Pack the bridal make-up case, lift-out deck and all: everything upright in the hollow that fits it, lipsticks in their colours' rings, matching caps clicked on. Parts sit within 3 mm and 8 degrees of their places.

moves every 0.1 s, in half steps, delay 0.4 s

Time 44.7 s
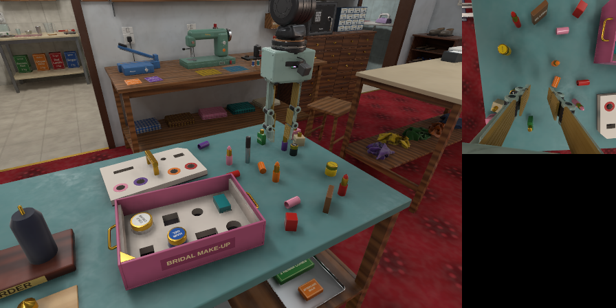C530 R542590442499600499404499472048e595414391

R551522568503512496500
R536528551504508498500
R520530528504506498500
R508526512
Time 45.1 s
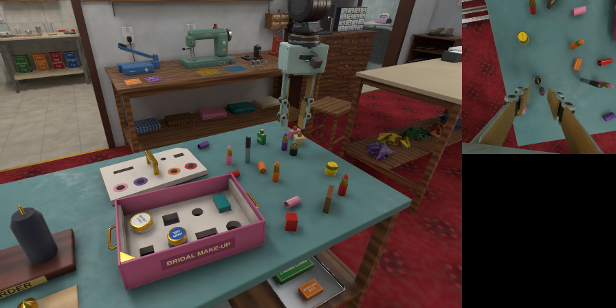C530 R558591463499600499401499486048e605417402

R501514502
hold
hold
hold
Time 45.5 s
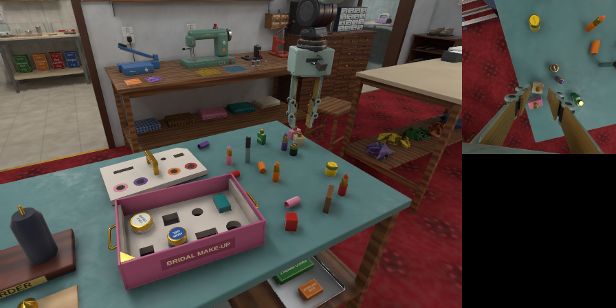C530 R563597471500600499400500491048e607423408

R500512500
R500524500
R500538500
R500542500
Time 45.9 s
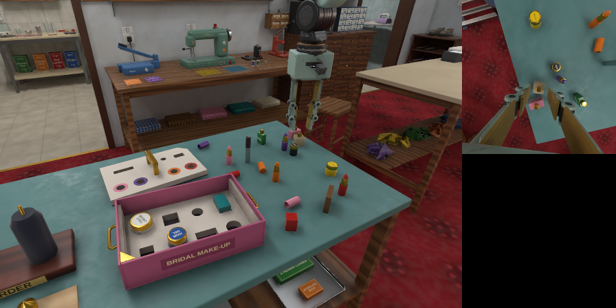C530 R563598471500600500400500490048e607423408

R500534500
R500524500
R500512500
hold
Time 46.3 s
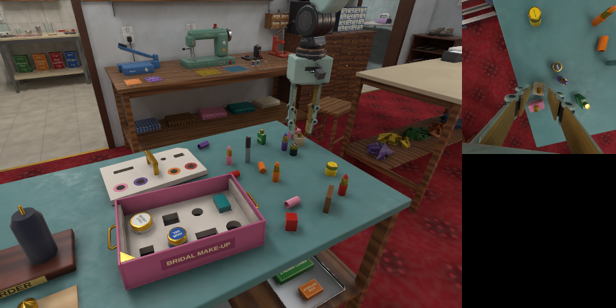C530 R563605471500600500400500490048e605428410

hold
hold
R500500500500500500478
hold
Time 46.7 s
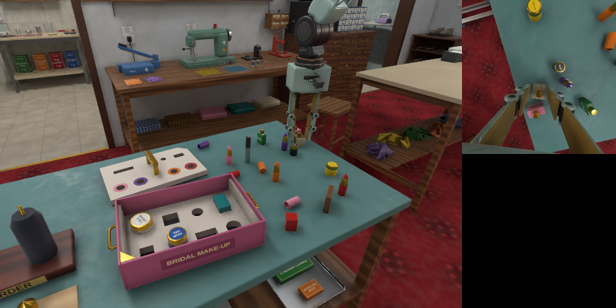C530 R563608471500600500400500490048e604430411

hold
hold
hold
hold
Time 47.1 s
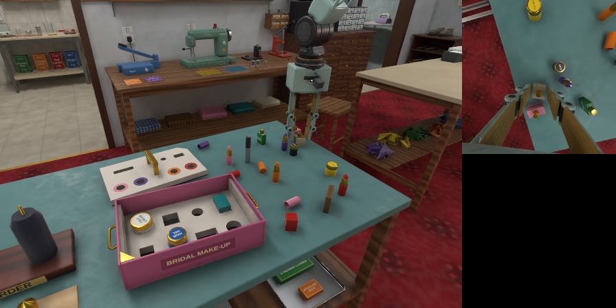C530 R563608471500600500400500490046e604430411

R500498500
R500484500500500500491
R499466498
R494438492
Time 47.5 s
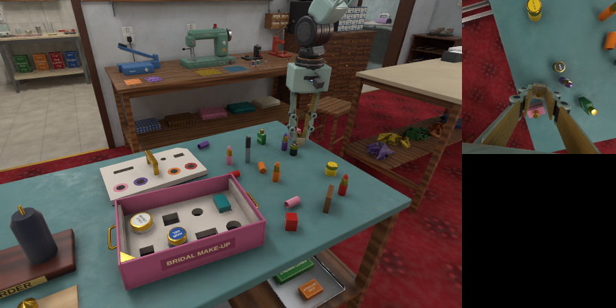C530 R563608471500600500400500490033e604430411

R485420483
R466416467499498498500
R450432449497496499500
R436458433496494497500
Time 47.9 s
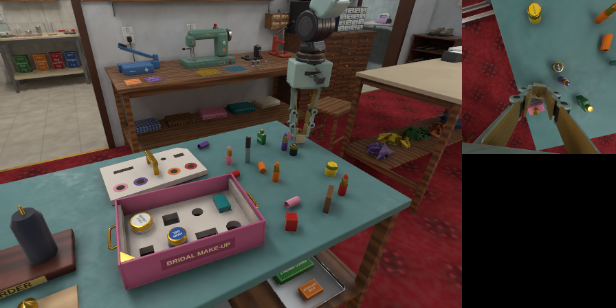C530 R562599470499600501400500490033e606425408

R429478423497492499500
R424494421500494500500
R426498421498494501500
R426498421498494501500
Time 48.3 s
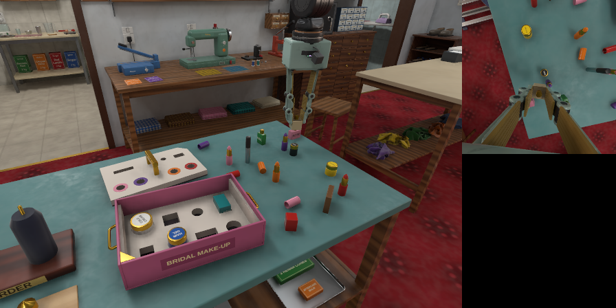C530 R551586458500600501401500487033e602414397

R426500421498494501500
R425500419498492501500
R426498421
R426498421496494502500
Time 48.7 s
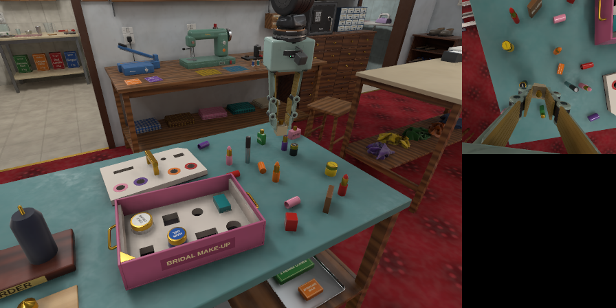C530 R536585443501600501401501483033e592412386

R426498421496492502500
R425500419499492503500
R426500421499494503500
R426500421499494503500
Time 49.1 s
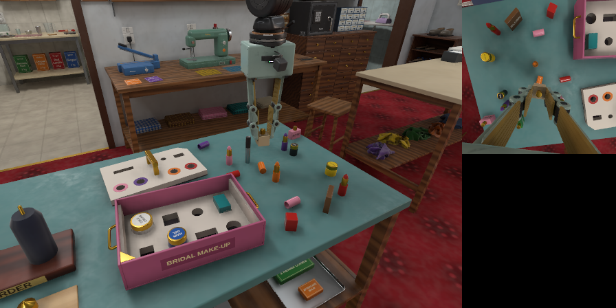C530 R520585425501600501402501478033e581413375

R426500421498494501500
R426498421498494501500
R426500421499494503500
R426500421497494504500
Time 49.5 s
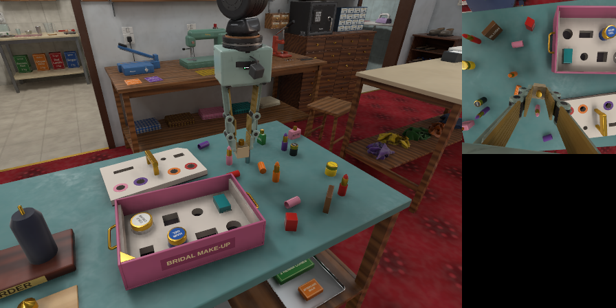C530 R504585408501600501404501473033e572415364

R426500421497494504500
R426502421499492503500
R426508422499492503500
R431524427499494503500
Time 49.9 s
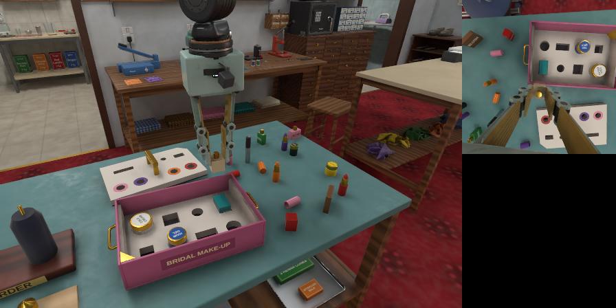C530 R488585391501600501405501469033e563418353

R440542436499496503500
R458558456
R478558477499498503500
R491546491
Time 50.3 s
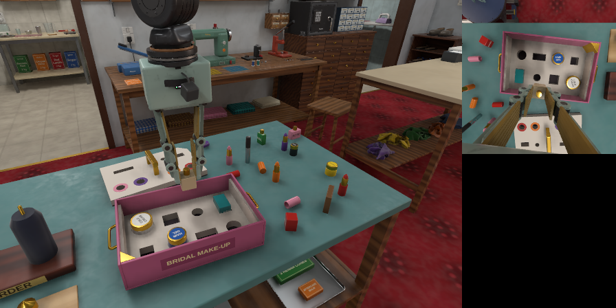C530 R472587374501600501407502464033e554425342

R497530499
R501514502
hold
hold
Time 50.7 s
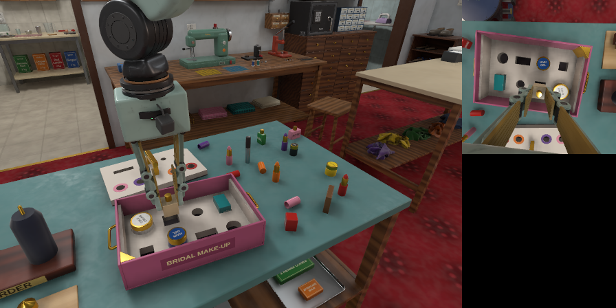C530 R465598367502600500407502463033e547435339

R500498500
hold
R500502500
R501506502498500501500
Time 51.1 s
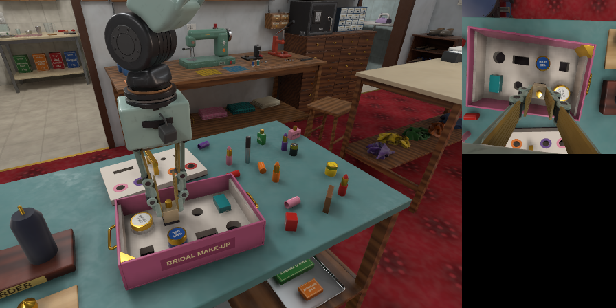C530 R466600367501600500407501463033e547436339

R501510502
R500512500
R499512498
R500512500
R500510500
R500510500
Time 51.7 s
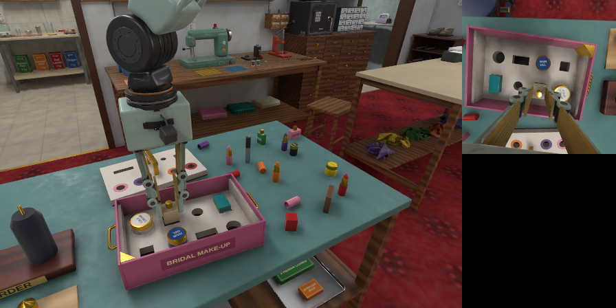C530 R466602368500600499407500463033e547437340

R500512500
R500512500
R500508500
hold
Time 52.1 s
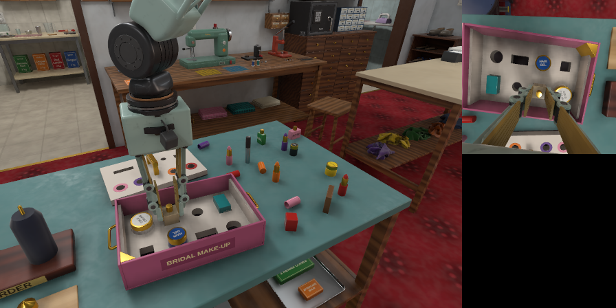C530 R466605368500600499407500463033e546439340

hold
R500500500500502500510
R500500500500502500505
R500500500500500500500
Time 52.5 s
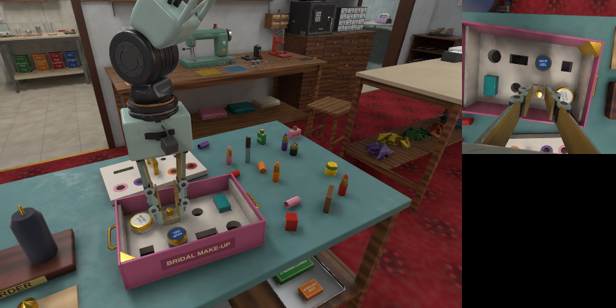C530 R466606368500600499407500463033e546440340

hold
hold
hold
R500484500
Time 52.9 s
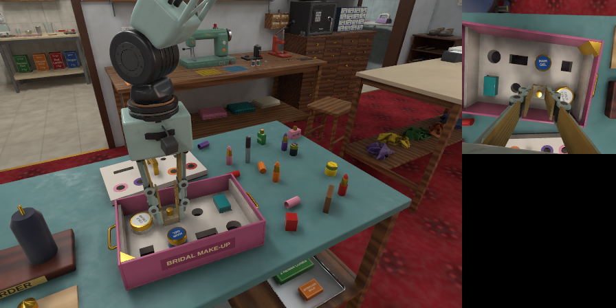C530 R466606368500600499407500464041e546440340

R501466502
R506442508500496500500
R515432517500492500500
R536436542500482500500
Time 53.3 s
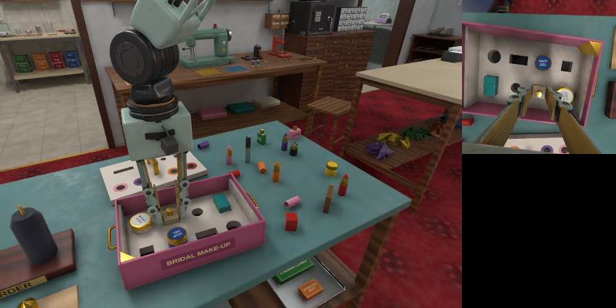C530 R466605368500600499407500463038e546439340

R555450567499472498500
R565468582498468496500
R568480585499464498500
R573490587499464498500
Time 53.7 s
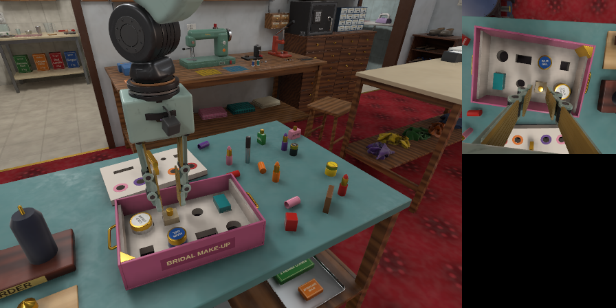C530 R469592372499600500410499457038e552428341

R573494589501464497500
R570496588501464497500
R571500586501464497500
R572500587501464497500
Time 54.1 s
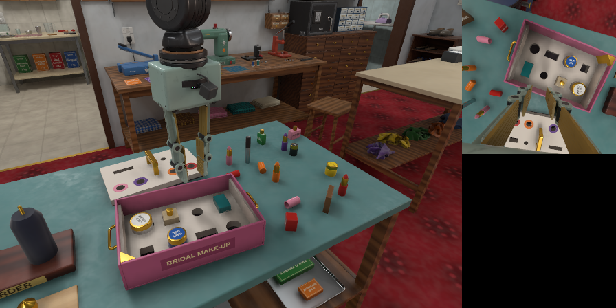C530 R482587387499600500422499437038e561421353

R572498587501464497500
R571498586502464499500
R569500586502464499500
R569498586504464498500
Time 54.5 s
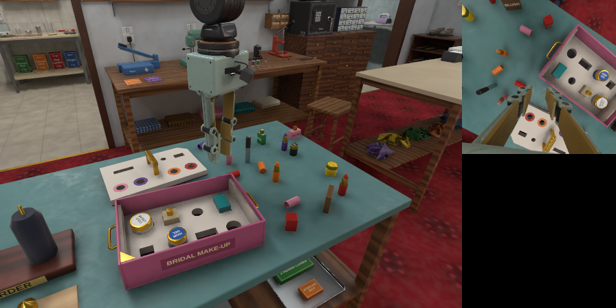C530 R500587409499600499445499416038e570418365

R569498586504464498500
R571498586502464499500
R572498587501464497500
R569500586501464497500
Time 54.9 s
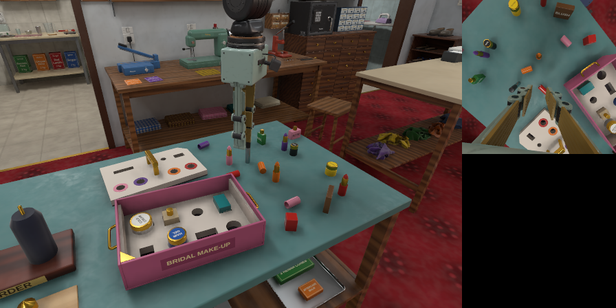C530 R515586428499600499471499404038e580417377

R569498586504464498500
R571498586504464498500
R571500586502464499500
R569506586502464499500
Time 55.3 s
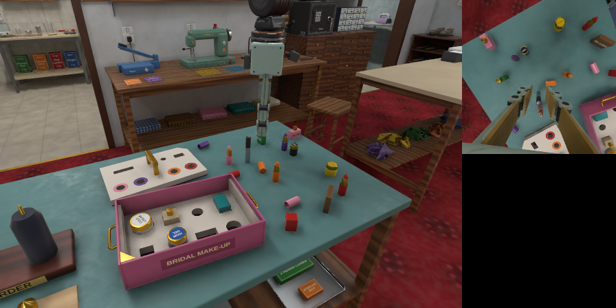C530 R530586446500600499498499400038e590417389

R571508586502464499500
R569518582502466499500
R563528578504468500500
R550538562504474500500
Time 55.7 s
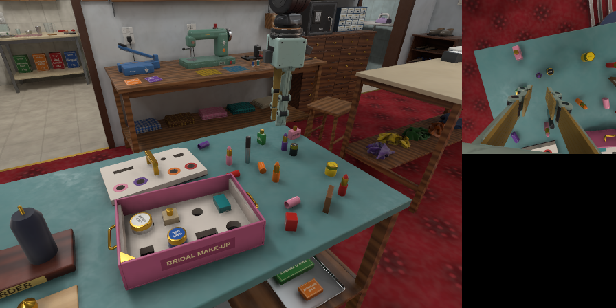C530 R546586465500600499526499403038e600420400

R534542541504482498500
R518540523504492498500
R506530508
R501512502
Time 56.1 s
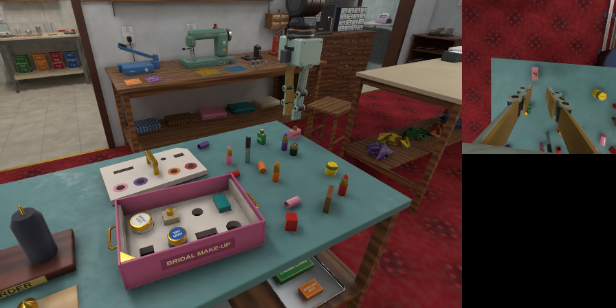C530 R559591481499600499549499413038e608426410

R498504501502500499500
hold
R499500498
hold
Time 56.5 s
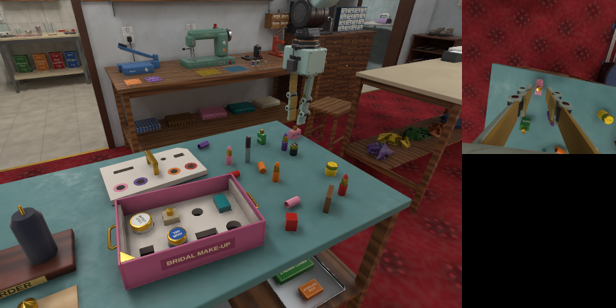C530 R562598484500600499552499414038e608431414

hold
R500512500500500500497
R500526500500498500500
R500538500
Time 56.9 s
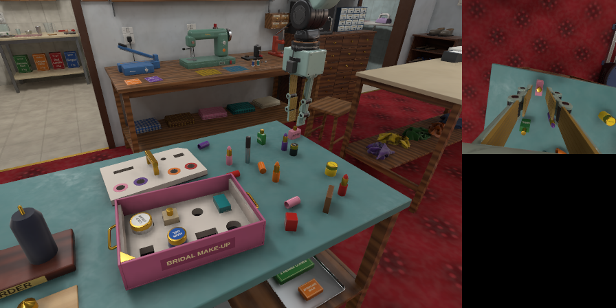C530 R562598484500600500552500415038e608431414

R499542498
R499534498
R500524500
hold
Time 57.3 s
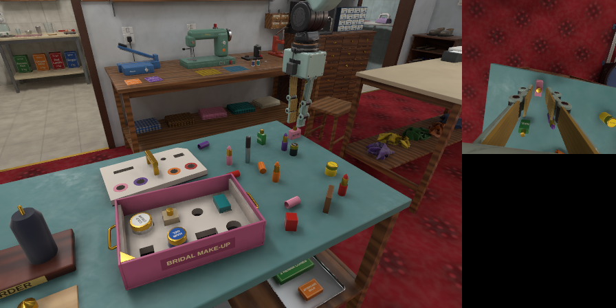C530 R562601484500600499553499415035e607434415

R500504500
hold
hold
R500502500500500500479
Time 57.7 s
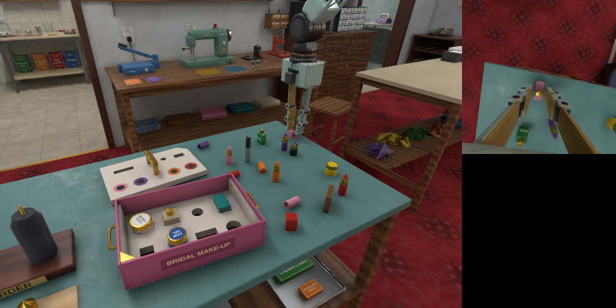C530 R562608484500600499553499415035e606438416

hold
hold
hold
hold
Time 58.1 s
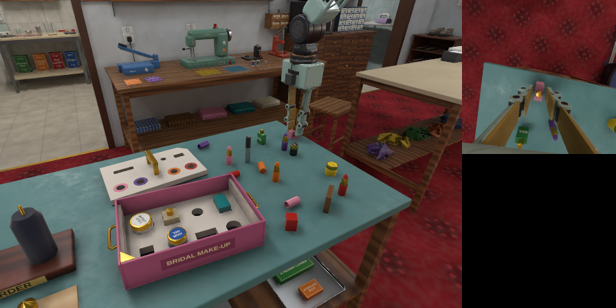C530 R562608484500600500553500415035e606438416

hold
R500496500500500500491
R500482500
R499464498
R495438489
R485420474
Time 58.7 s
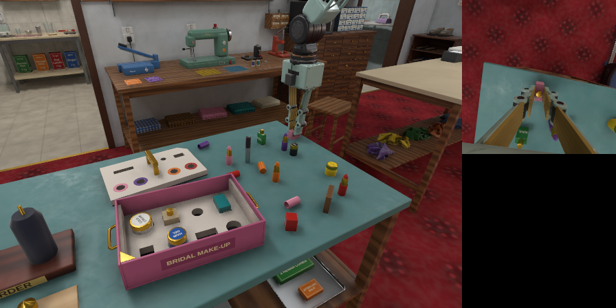C530 R562608484500600500553500415021e606438416

R470422448499502498500
R458442427499504498500
R450468411496504497500
R447484406
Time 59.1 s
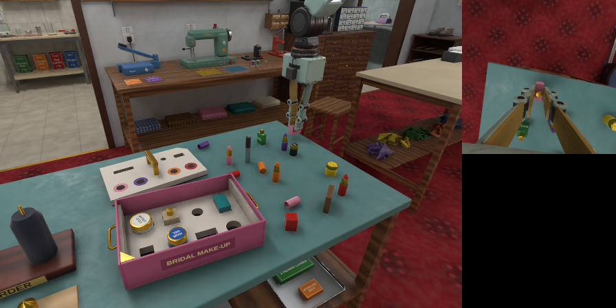C530 R560596481499600500553501415021e607428411

R444496403497502499500
R444498403497504499500
R444496403497504499500
R444498403496504500500
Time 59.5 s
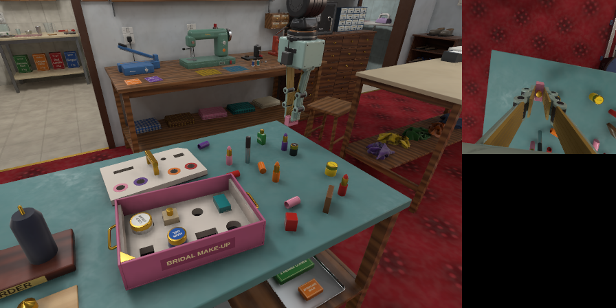C530 R550587464500600501550501414021e601417399

R445498402496504502500
R445496402496504502500
R444496403
R444500403497504499500
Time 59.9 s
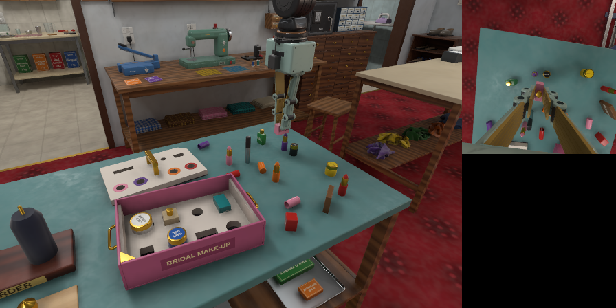C530 R539587445501600501548501412021e592413387

R444500403
R445498402498504501500
R445496402
R445496405496504502500
